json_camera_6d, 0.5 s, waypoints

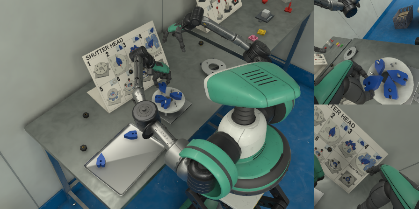R 81 -290 1493, 0 66 75, -75 -49 44, 96, tips 15 -12 123, 23 106 124, 6 106 125, -10 40 66, -21 39 60. L 25 -97 1471, 1 69 72, -94 25 -23, 18, tips 15 -22 125, 15 -67 126, 6 -45 62, -10 -43 55, -22 -42 51. Base. Camera 1152, 0 -66 -75
{"right": {"position": [0.081, -0.290, 1.493], "rotation": [-0.656, 0.566, -0.500, -0.755, -0.490, 0.436], "gripper": 0.096, "thumb": [0.015, -0.012, 0.123], "index": [0.023, 0.106, 0.124], "middle": [0.006, 0.106, 0.125], "ring": [-0.010, 0.040, 0.066], "little": [-0.021, 0.039, 0.060]}, "left": {"position": [0.025, -0.097, 1.471], "rotation": [0.343, 0.675, -0.653, -0.939, 0.253, -0.231], "gripper": 0.018, "thumb": [0.015, -0.022, 0.125], "index": [0.015, -0.067, 0.126], "middle": [0.006, -0.045, 0.062], "ring": [-0.010, -0.043, 0.055], "little": [-0.022, -0.042, 0.051]}, "base": [0.000, 0.000, 0.000]}

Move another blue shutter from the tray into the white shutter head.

{"right": {"position": [0.082, -0.290, 1.492], "rotation": [-0.656, 0.567, -0.498, -0.755, -0.495, 0.431], "gripper": 0.096, "thumb": [0.015, -0.012, 0.123], "index": [0.023, 0.106, 0.124], "middle": [0.006, 0.106, 0.125], "ring": [-0.010, 0.040, 0.066], "little": [-0.021, 0.039, 0.060]}, "left": {"position": [0.025, -0.074, 1.496], "rotation": [0.343, 0.675, -0.653, -0.939, 0.253, -0.232], "gripper": 0.004, "thumb": [0.016, -0.037, 0.121], "index": [0.017, -0.052, 0.122], "middle": [0.006, -0.045, 0.062], "ring": [-0.010, -0.044, 0.055], "little": [-0.021, -0.042, 0.051]}, "base": [0.000, 0.000, 0.000]}
